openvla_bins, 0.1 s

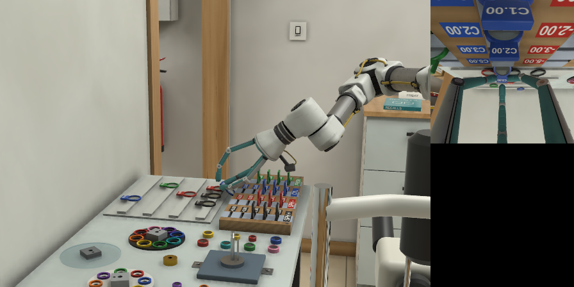R 18 103 1654, -74 60 31, -50 -18 -85, 20, tips 0 -20 199, 16 9 199, -9 5 198. Base. Camera 542, 0 -97 -24

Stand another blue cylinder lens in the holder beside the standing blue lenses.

131 125 127 126 131 116 6 128 128 128 128 128 128 128 128 128 128 128 128
